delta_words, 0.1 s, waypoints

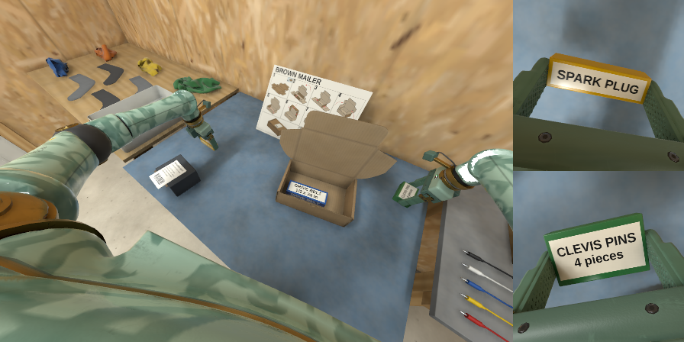R 527 524 289, -19 97 18, 69 -1 72, 84. L -211 522 546, 13 98 15, 76 0 -65, 89. Base. Camera 599, 0 80 59, 100 0 0

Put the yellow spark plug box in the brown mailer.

R right 0 ccw 1 close 10 L right 18 up 15 near 15 tipaway 0 close 10 B500500500
